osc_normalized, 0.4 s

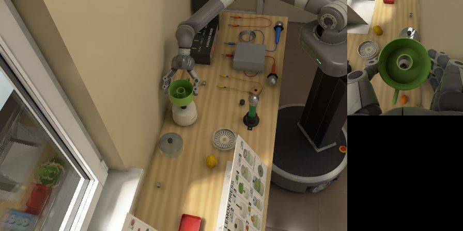R 721 -163 222, 37 54 -75, 84 -55 1, 118, tips 0 -73 176, 30 64 178, 0 68 178, -30 64 178. Base. Camera 998 915 1595, -11 -56 -82, -93 34 -11

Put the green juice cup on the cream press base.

[-0.019, 0.002, -0.179, 0.000, 0.000, 0.000, -0.35, 0.000, 0.000, 0.000, 0.000, 0.000, 0.000, 0.000, 0.000, 0.000, 0.000, 0.000, 0.000, 0.000, 0.000, 0.000]
